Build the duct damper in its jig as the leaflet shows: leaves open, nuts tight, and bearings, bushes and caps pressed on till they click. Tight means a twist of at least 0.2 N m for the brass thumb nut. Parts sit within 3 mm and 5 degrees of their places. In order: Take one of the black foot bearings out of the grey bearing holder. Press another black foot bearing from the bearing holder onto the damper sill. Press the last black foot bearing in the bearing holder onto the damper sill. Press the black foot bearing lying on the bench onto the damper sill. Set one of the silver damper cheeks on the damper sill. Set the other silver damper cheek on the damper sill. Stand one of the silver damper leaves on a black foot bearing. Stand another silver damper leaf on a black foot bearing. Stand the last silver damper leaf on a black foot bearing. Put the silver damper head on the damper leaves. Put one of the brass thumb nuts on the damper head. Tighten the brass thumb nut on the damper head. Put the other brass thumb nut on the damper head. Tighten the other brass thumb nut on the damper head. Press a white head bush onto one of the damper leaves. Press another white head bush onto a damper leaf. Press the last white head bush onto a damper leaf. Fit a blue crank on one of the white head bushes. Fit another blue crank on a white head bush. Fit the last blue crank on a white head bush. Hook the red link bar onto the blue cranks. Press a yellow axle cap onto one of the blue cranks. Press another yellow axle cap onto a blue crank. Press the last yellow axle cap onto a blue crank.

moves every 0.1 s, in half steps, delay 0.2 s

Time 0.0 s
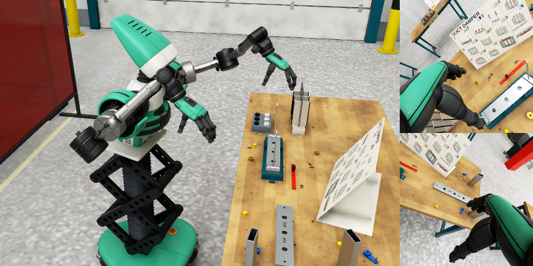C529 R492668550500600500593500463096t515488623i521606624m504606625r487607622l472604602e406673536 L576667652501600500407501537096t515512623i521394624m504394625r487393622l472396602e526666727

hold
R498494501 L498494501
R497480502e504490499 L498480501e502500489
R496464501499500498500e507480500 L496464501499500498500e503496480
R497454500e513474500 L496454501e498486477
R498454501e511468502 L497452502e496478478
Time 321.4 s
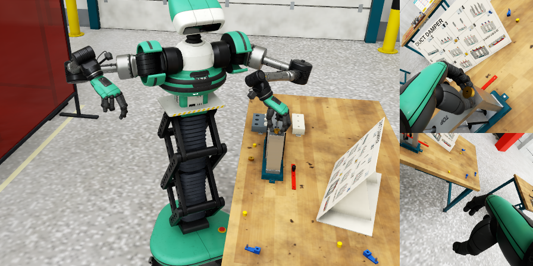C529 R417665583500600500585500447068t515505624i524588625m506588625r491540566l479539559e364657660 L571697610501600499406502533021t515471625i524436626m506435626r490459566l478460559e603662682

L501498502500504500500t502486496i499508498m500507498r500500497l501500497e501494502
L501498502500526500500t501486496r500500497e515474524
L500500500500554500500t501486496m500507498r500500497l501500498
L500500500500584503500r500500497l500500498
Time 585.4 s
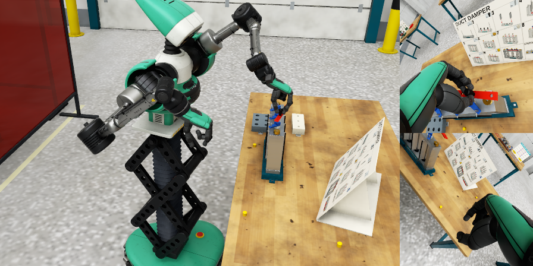C529 R498665529500600500596500527014t515526624i515567625m506544574r490540566l479539559e413669539 L572676616500600500402500480008t515466624i524443626m506443625r490458556l478459551e538607693

B485484549
B490488536
B494493520
Li499506498m500504499r500499500
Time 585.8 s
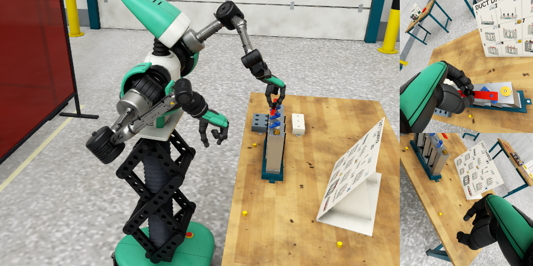C529 R508665531500600500591500541014t515526624i515567625m506544574r490540566l479539559e423669528 L568676627500600500406500466008t515466624i524443626m506443625r490458556l478459551e524607699

hold
hold
Lm499506497
hold
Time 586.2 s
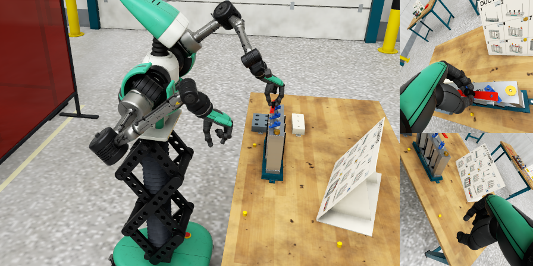C529 R510665531500600500591500542014t515526624i515567625m506544574r490540566l479539559e424669527 L568677628500600500406500465008t515465624i524443626m506442626r490457556l478459551e523607699

hold
hold
hold
hold
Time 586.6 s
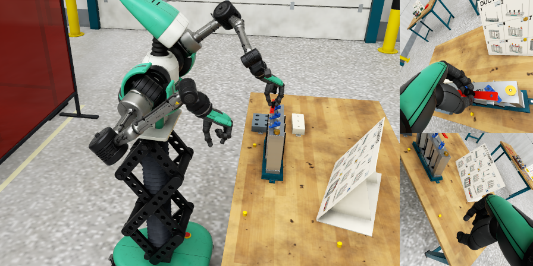C529 R509665531500600500591500542014t515526624i515567625m506544574r490540566l479539559e424669527 L568677628500600501406500465008t515465624i524443626m505443626r490457556l478459551e523607699

L500502503
L500506503500498500500
L501512504
L501516504500498500500e512514506
L499518506e514520509
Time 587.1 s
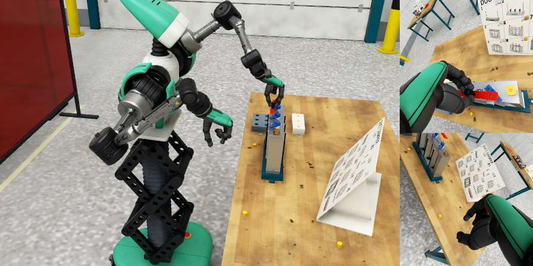C529 R509665531500600500591500542014t515526624i515567625m506544574r490540566l479539559e424669527 L568678629500600500407500464008t515465624i524443626m505443626r490457556l478459551e523608699

L499518506498498501500e513518508
L500516503e509514506
L500510500
hold
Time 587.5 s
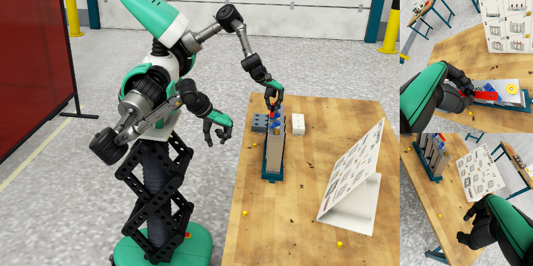C529 R509665531500600500591500542014t515526624i515567625m506544574r490540566l479539559e424669527 L568682630499600500407499463008t515465624i524443626m505443626r490457556l478459551e526611701

hold
hold
hold
L500500500502500499500
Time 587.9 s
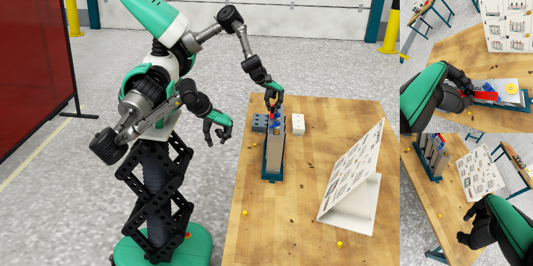C529 R509665531500600500591500542014t515526624i515567625m506544574r490540566l479539559e424669527 L568683630499600500407499463008t515465624i524443626m505443626r490457556l478459551e526612701

L500502500
L500504500503498498500
L500506500506498498500
L500508500508496497500
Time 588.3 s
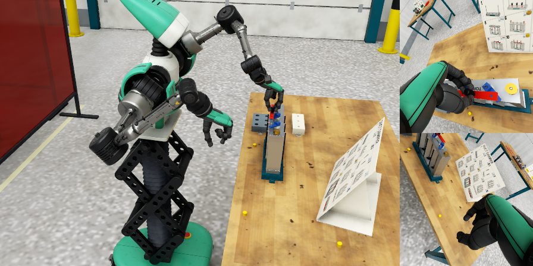C529 R509665531500600500591500542014t515526624i515567625m506544574r490540566l479539559e424669527 L568683630500600501407501463008t515465624i524443626m505443626r490457556l478459551e526612700

L500508500508496497500
L500508500506498498500
L500508500
L500506500
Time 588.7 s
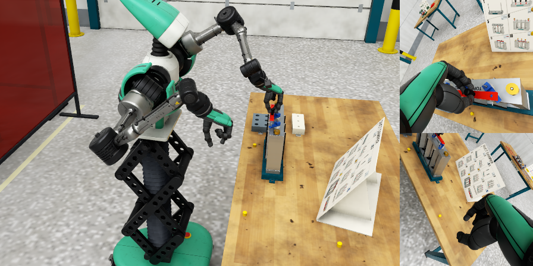C529 R509665531500600500591500542014t515526624i515567625m506544574r490540566l479539559e424669527 L568685630502600506408504461008t515465624i524443626m505443626r490457556l478459551e526612696

L500504500e506508501
L500504500e510514503
L500506500e511516504
L500506500e508514501
